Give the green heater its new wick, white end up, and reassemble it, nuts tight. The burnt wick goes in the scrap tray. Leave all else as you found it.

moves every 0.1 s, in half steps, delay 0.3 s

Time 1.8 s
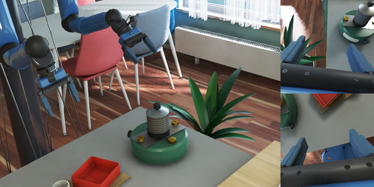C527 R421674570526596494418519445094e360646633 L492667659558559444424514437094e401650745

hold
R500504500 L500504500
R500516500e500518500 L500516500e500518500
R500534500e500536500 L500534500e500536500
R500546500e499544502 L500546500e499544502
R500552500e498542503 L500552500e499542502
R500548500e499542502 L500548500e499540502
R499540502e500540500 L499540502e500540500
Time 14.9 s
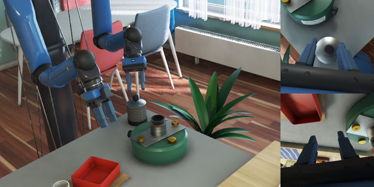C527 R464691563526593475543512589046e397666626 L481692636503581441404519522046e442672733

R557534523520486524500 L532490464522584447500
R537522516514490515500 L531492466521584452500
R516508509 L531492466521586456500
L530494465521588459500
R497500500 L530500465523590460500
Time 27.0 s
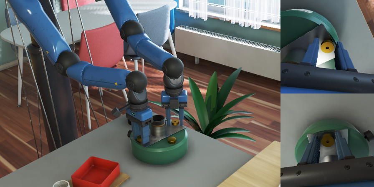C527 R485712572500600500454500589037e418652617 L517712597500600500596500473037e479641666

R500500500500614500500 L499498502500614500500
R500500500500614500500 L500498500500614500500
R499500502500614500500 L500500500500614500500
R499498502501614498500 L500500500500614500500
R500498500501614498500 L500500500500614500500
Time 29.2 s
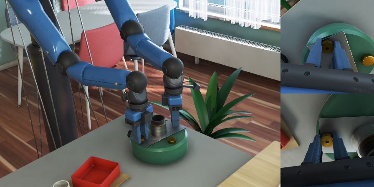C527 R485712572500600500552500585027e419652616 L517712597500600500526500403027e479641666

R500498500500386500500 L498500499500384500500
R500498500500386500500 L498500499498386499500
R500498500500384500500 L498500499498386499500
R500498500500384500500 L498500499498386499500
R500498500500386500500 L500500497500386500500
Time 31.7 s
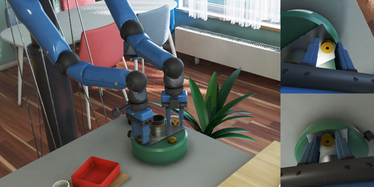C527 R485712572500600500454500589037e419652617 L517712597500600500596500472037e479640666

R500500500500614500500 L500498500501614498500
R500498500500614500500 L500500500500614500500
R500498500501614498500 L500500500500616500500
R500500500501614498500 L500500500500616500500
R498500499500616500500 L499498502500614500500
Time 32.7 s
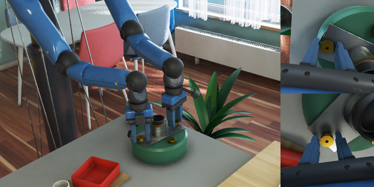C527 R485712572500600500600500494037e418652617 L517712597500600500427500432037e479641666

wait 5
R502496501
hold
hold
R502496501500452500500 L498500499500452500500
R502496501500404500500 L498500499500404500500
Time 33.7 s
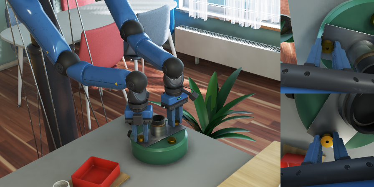C527 R485712571500600500600500490027e419652616 L517712597500600500424500435027e479641666

R502496501500386500500 L498500499500386500500
R502496501500384500500 L498500499500384500500
R502496501500384500500 L498500499500384500500
R502496501500384500500 L498500499500384500500
R502496501500384500500 L498500499500384500500
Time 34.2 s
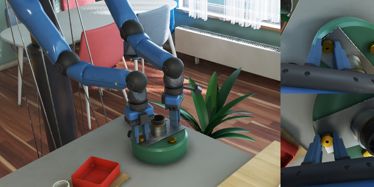C527 R485712572500600500577500564027e419652616 L517712597500600500493500400027e479641666

R502496501500384500500 L498500499500384500500
R500496500500384500500 L498500499500384500500
R500496500500384500500 L498500499500384500500
R500496500500386500500 L498500499500384500500
R500496500500386500500 L498500499498384499500
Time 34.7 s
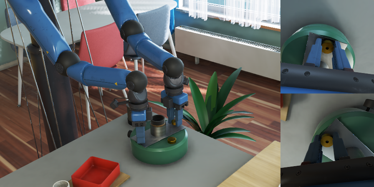C527 R485712572500600500479500598027e419652617 L517712597500600500585500448027e479641666

R501496498500384500500 L498500499498384499500
R501496498500384500500 L498500499500384500500
R501496498500386500500 L498498499500386500500
R501496498500386500500 L500498500500386500500
R501496498500386500500 L500500500500386500500
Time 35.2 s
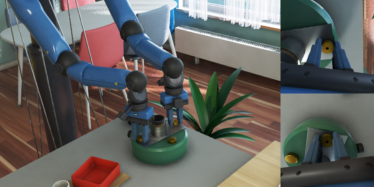C527 R485712572500600500403500526027e419652616 L517712597500600500585500552027e479641666

R501496498498394499510 L500500500500394500510
R501496498498434499500 L500500500500432500500
R503496500500476500500
hold
hold
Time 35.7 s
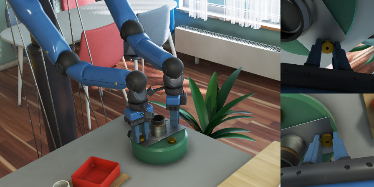C527 R485712572500600500422500438027e418652617 L517712597500600500509500600027e479641666

L500498500
R497500500500508500500 L500498500500508500500
R497500500500550500500 L500498500500548500500
R499500502500592500500 L500500500500592500500
R500500500500610500500 L500500500500610500500
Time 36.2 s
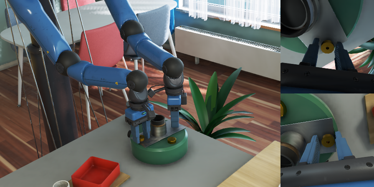C527 R485712572500600500422500438037e419652616 L517712597500600500510500600037e479641666

R500500500500614500500 L499498502500614500500
R500500500500616500500 L499498502500616500500
R499500502500616500500 L500500500500616500500
R499498502500614500500 L500500500500614500500
R500498500500614500500 L500500500500614500500
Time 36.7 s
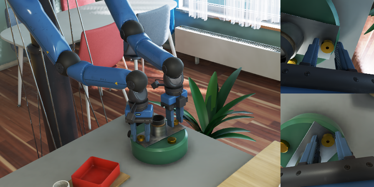C527 R485712572500600500405500532037e419652616 L517712597500600500589500546037e479641666

R500500500500614500500 L499500502500614500500
R500500500500614500500 L499498502500614500500
R500500500500614500500 L500498500500614500500
R500498500500614500500 L500500500500614500500
R500498500500616500500 L500500500500614500500
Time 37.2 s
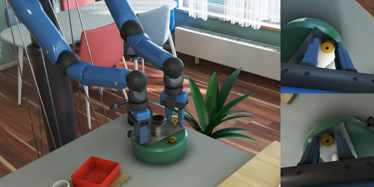C527 R485712572500600500485500599037e419652616 L517712597500600500582500443037e479641666

R500498500500616500500 L500500500500614500500
R499500502500614500500 L500498500498614499500
R499500502500614500500 L500498500498616499500
R499500502500614500500 L499500502501616498500
R500498500500606500463 L499500502501606498463
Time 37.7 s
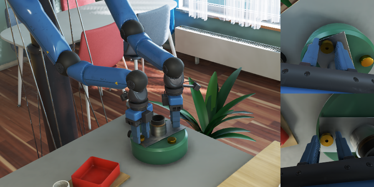C527 R485712572500600500581500559037e419652616 L517712597500600500488500401037e479641666

R500498500500566500500 L498498499500566500500
hold
R500500500500504500500 L500500500
L500500500500500500500
hold
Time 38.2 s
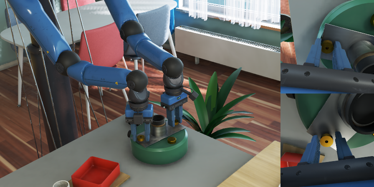C527 R485712572499600500600501490028e419652616 L517712597500600500424500435027e479641666

hold
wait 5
R503500500501450498500 L500500500500452500500
R503500500501402498500 L500500500500402500500
R503500500500386497500 L500500500500386500500
R503500500500384497500 L500500500500386500500
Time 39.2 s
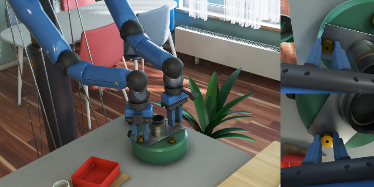C527 R485712572499600500600501504027e419652616 L517712597500600500434500424027e479641666

R503500500501382498500 L500500500500386500500
R503500500500382500500 L500500500500386500500
R503500500500384500500 L500500500500386500500
R503500500501384498500 L500500500498386499500
R503500500501382498500 L500500500498384499500
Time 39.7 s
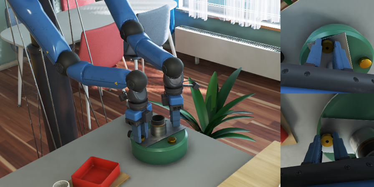C527 R485712572500600500543500590027e419652616 L517712597500600500536500407027e479641666

R503500500500382500500 L500500500500384500500
R503500500500382500500 L500500500500386500500
R503500500501384498500 L500500500500386500500
R503500500501384498500 L500500500500386500500
R503500500500382500500 L500500500500386500500
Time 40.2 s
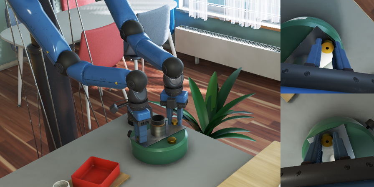C527 R485712572499600500440500580027e419652616 L517712597500600500599500489027e479641666

R502500501500382500500 L500500500500384500500
R502500501501382498500 L500500500498384499500
R502500501501382498500 L500500500498386499500
R502500501500392500510 L500500500500394500510
R502500501500434500500 L500500500500434500500
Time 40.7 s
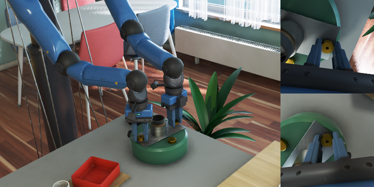C527 R485712572500600500401500483027e419652616 L517712597500600500555500583027e479641666

R502500501501476498500 L500500500500476500500
hold
hold
R500500500 L500500500
R500498500500508500500 L500500500498508499500
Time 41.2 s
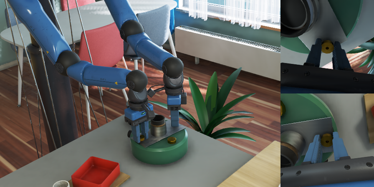C527 R485712572500600500423500436037e419652616 L517712597500600501507499600037e479641666

R500498500500550500500 L500498500500548500500
R500500500500592500500 L499500502500592500500
R498500499500610500500 L500500500500612500500
R498500499500614500500 L499500502500614500500
R499500502500616500500 L500498500500614500500
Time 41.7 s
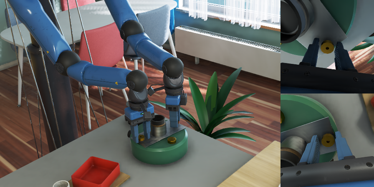C527 R485712572500600500405500468037e419652616 L517712597500600500542500591037e479641666

R499498502499616502500 L500500500500616500500
R500498500499614502500 L500498500500616500500
R500500500500614500500 L499500502500614500500
R500500500500614500500 L500500500500614500500
R500500500500614500500 L500498500501614498500
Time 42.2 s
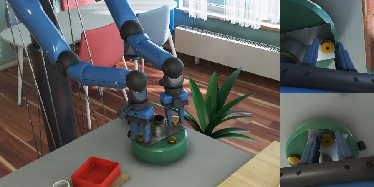C527 R485711572500600500428500569037e419652616 L517712597500600500600500504037e479641666

R500498500500614500500 L500498500501614498500
R499498502500614500500 L499500502500614500500
R499500502500616500500 L500500500500614500500
R500500500500616500500 L500500500500614500500
R500500500500614500500 L500498500500616500500
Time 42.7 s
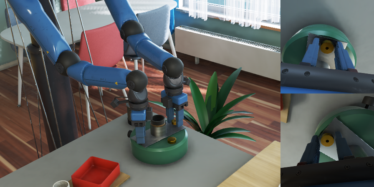C527 R485711571500600500528500596037e419652616 L517712597500600500551500414037e479641666

R500498500500614500500 L499498502500616500500
R499500502500614500500 L499500502500614500500
R500498500500606500463 L500500500500606500463
R500500500500566500500 L500500500500566500500
R500500500500524500500 L500500500500522500500
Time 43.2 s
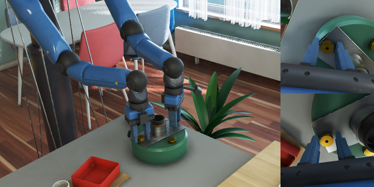C527 R485712572500600500598500520037e419652616 L517712597500600500447500415037e479641666

hold
hold
hold
hold
hold
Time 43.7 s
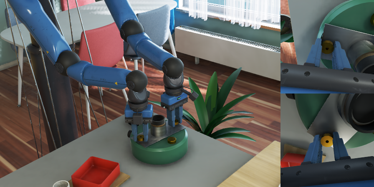C527 R485712572499600500599501490027e419652616 L517712597500600500424500435027e479641666

R502498501498450499500 L500498500500452500500
R502498501500402497500 L500498500500404500500
R502498501501386498500 L500498500498386499500
R502498501500384500500 L500498500498386499500
R502498501500386500500 L500498500500386500500
R502498501500386500500 L500498500500384500500
R502498501500384500500 L498498499500386500500
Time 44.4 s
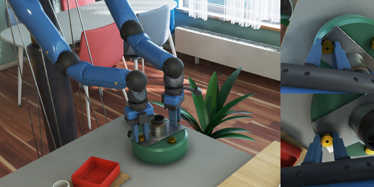C527 R485712572500600500583500555027e419652616 L517712597500600500483500401027e479641666

R502498501500384500500 L498498499500386500500
R502498501500386500500 L500498500500384500500
R502498501500386500500 L500498500500386500500
R502498501500384500500 L500498500498386499500
R500498500500386500500 L500498500498384499500
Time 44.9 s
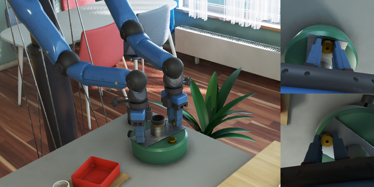C527 R485712572500600500489500599027e419652617 L517712597500600500579500439027e479641666

R500498500500386500500 L500498500500386500500
R501498498500386500500 L500498500500386500500
R501498498500386500500 L500498500500386500500
R501498498500384500500 L500498500500384500500
R503498500500384500500 L500498500498384499500
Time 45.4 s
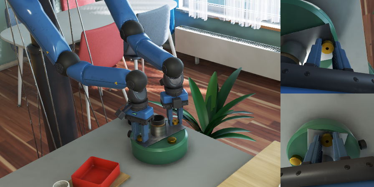C527 R485712572500600500407500537027e418652617 L517712597500600500591500542027e479641666

R503498500500394500510 L500498500498394499510
R503498500500434500500 L500498500500434500500
R503498500500476500500
L500498500500496500500
hold
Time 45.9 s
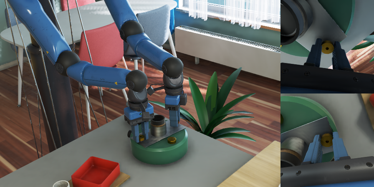C527 R485712572500600500420500440027e419652616 L517712597500600500512500599027e479641666

hold
R497500500500508500500 L499500502500508500500
R497500500500550500500 L499500502500550500500
R499500502500592500500 L498500499500592500500
R500500500500610500500 L500500500500610500500
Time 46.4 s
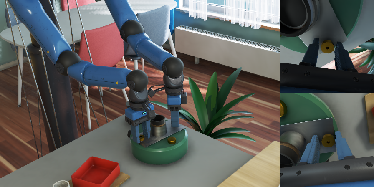C527 R485711572500600500422500437037e419652616 L517712597500600500508500600037e479641666

R500500500500614500500 L500500500500614500500
R500498500500616500500 L500500500500614500500
R500498500500616500500 L500498500500616500500
R500500500500614500500 L499498502500614500500
R499500502500614500500 L499500502500614500500
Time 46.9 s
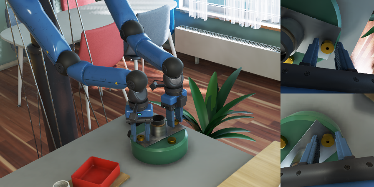C527 R485712572500600500402500522037e419652616 L517712597500600500583500556037e479641666

R499498502499614502500 L500500500500614500500
R500498500499614502500 L500498500500616500500
R500500500500614500500 L500498500501614498500
R500500500500616500500 L500500500501614498500
R500500500500616500500 L500500500500616500500
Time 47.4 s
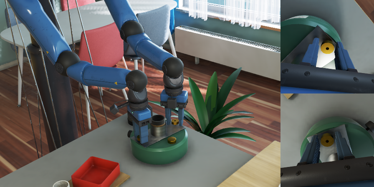C527 R485711572500600500474500597037e419652616 L517712597500600500588500453037e479641666

R500498500500614500500 L499498502500616500500
R499498502500614500500 L499498502500614500500
R499498502500614500500 L500500500500614500500
R500500500500614500500 L500500500500614500500
R500500500500606500463 L500500500500606500463
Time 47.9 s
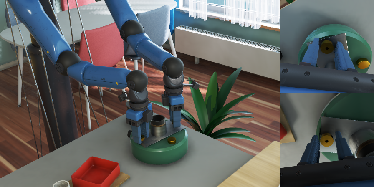C527 R485711572500600500574500568037e419652616 L517712597500600500498500400037e479641666

R500500500498566499500 L500500500500566500500
L500498500500522500500
R499498502500504500500
hold
hold
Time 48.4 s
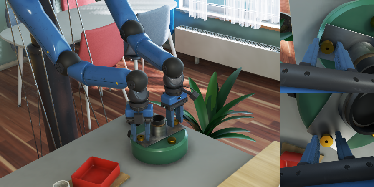C527 R485712572500600500600500490037e419652617 L517712597500600500424500435032e479641666

hold
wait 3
L497496500
hold
hold
R503498500501450498500 L497496500500452500500
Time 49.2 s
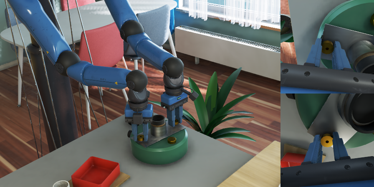C527 R485712572499600500599501490027e419652617 L517712597500600500425500434027e479641666

R503498500501402498500 L497496500500404500500
R503498500500386500500 L497496500500386500500
R503498500498384499500 L497496500500384500500
R503498500500384497500 L497496500500384500500
R503498500501384498500 L497496500500384500500
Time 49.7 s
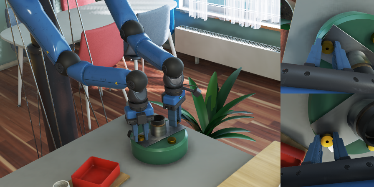C527 R485712572499600500589501545027e419652616 L517712597500600500472500404027e479641666

R502498501501384498500 L497496500500386500500
R502498501501384498500 L497496500500386500500
R502498501500382500500 L497496500500384500500
R502498501498382499500 L498496499500384500500
R502498501501384498500 L498496499498384499500
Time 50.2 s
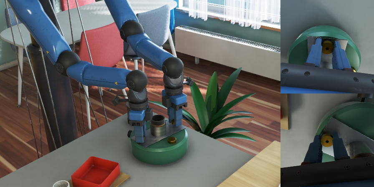C527 R485711572500600500502500600027e419652616 L517712597500600500572500430027e479641666

R503498500501384498500 L498496499498384499500
R503498500501384498500 L498496499500384500500
R501498498498384499500 L498496499499384502500
R501498498498384499500 L498496499498384499500
R502498501500382500500 L498496499500384500500
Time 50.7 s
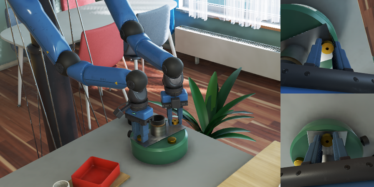C527 R485711572500600501412499547027e419652616 L517712597500600500595500532027e479641666

R500498500501384498500 L500498500499386502500
R501498498501394498500 L500498500499394502500
R500496500500434500500 L500496500500434500500
R502492501498476499500 L500494500500476500500
L500494500
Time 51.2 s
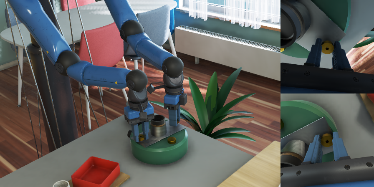C527 R485711572500600501416500445027e419652616 L517711597500600500517500598027e479641666

R500496500500500500500
hold
hold
R496482499 L499482504
R487466498500502500500 L496466512
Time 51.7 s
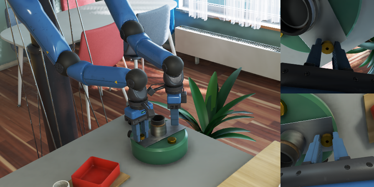C527 R485710572500600500423500436027e419652616 L517710597500600500507500600027e479641666

R456476494500508500500 L488476538
R425498489500514500500 L478494567500496500500
R411524487500514500500 L471504587
R419544487500512500500 L471508594501496498500
R447570492502508501500 L475530585503496500500
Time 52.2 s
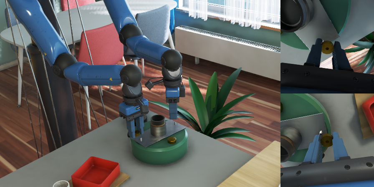C527 R476706570500600500419500441027e412656618 L514706604500600499506501600027e475650675

R481586496499504502500 L479554568502496501500
R498578499499502502500 L490576539
R500558500 L498586513
R500538500 L500572503
R500526500 L500550500
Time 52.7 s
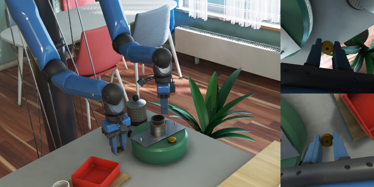C527 R464724568499600500416500446027e404661620 L508717624500600500503500600027e466663692

L499532502
R499502502 L499522502
hold
L500502500
hold
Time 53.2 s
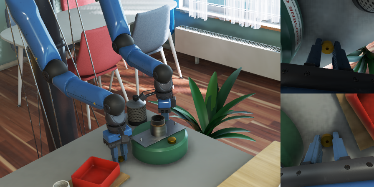C527 R464731567500600500415500447027e405661619 L508731624500600500503500600027e467663692

hold
hold
hold
hold
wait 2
R498500499500500500518 L500500500500500500517
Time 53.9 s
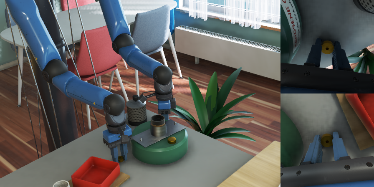C527 R464731568500600500415500447027e405661619 L508731624500600500503500600027e466663692

hold
L500498500
R499500502
hold
hold
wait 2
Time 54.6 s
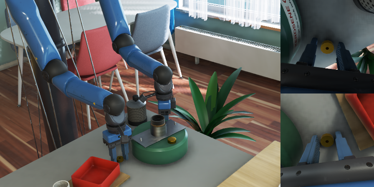C527 R464731568500600500415500447045e404661619 L508731624500600500503500600044e467663692

R500484500 L500484500500498500500
R500458500498500499500 L500454500500496500500
R495440497493502493500 L498426499498474499500
R489430492483506483500 L496410495496440499500
R482428487474508477530 L495408487490414500538
R478432482470508477500 L493414478483404500500
R477434481466510479500 L491430464474408506500
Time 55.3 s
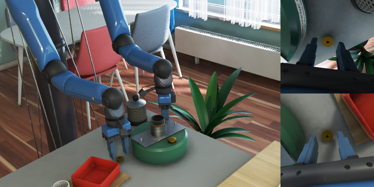C527 R464721567504600496415501448045e399664623 L508719624501600499488501599044e466664693

R478434482463510479500 L488450450463418508500
R478434482461510483500 L487466442455430512500
R477432481460512487500 L483476440451440517500
R478436482464512489500 L482480441452448523500
R479444485467510492500 L481482440453452528500
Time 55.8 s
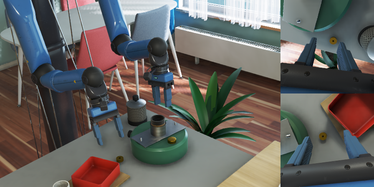C527 R458702562523591465411505454075e386670635 L506700614505597476419518556062e463665696

R485460490476508496500 L483482444456458532500
R495482494488504499500 L484484450460466533500
L490488466472476527500
L496496485486490512500
hold
